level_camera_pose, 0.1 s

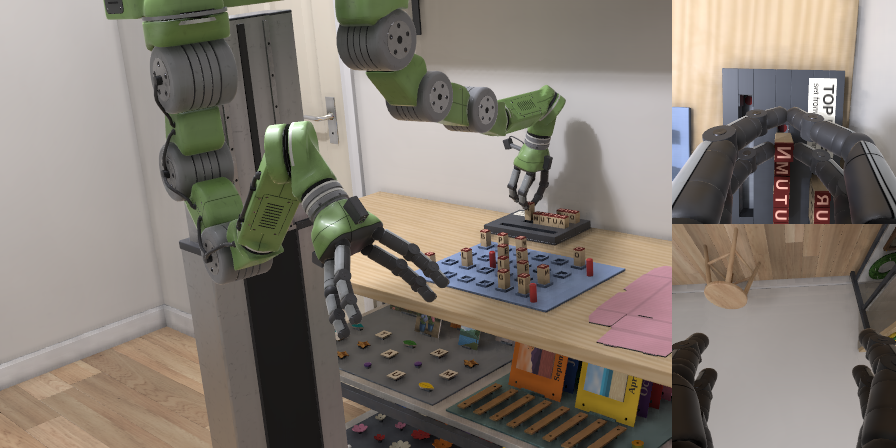R 25 435 1105, 44 71 -55, 77 0 63, 126, tips 18 -74 147, 18 74 147, -18 74 147, -18 -74 147. L 401 641 2234, -20 96 21, 73 0 68, 0, tips 18 9 146, 18 -4 146, -18 -15 147, -18 15 147. Base. Camera 1518, -3 28 96, 99 10 0
R506609526544571445577500563126t500500500i500500500m500500500r500500500 L600660808480596521573500568000t500500500i500500500m500500500r500500500 B500500500

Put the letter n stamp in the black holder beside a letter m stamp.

R506609526545571445577500563126 L601661807482596522573498568000t500497499i500504498m500505498r500494498
